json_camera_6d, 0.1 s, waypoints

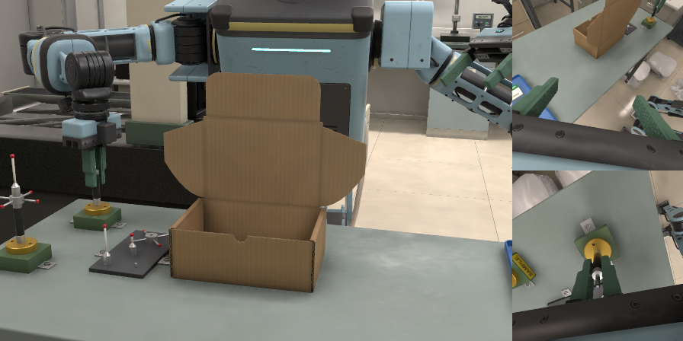R -309 16 1224, -2 96 28, 47 -24 85, 13. L 388 -166 1166, -70 69 -15, -36 -17 92, 110. Base. Camera 452, 1 -96 -28
{"right": {"position": [-0.309, 0.016, 1.224], "rotation": [-0.883, -0.150, 0.445, 0.469, -0.238, 0.850], "gripper": 0.013}, "left": {"position": [0.388, -0.166, 1.166], "rotation": [-0.611, -0.700, -0.369, -0.364, -0.165, 0.917], "gripper": 0.110}, "base": [0.000, 0.000, 0.000]}

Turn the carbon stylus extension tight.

{"right": {"position": [-0.309, 0.017, 1.224], "rotation": [-0.885, -0.145, 0.442, 0.465, -0.236, 0.853], "gripper": 0.021}, "left": {"position": [0.388, -0.165, 1.166], "rotation": [-0.611, -0.700, -0.369, -0.364, -0.166, 0.917], "gripper": 0.110}, "base": [0.000, 0.000, 0.000]}
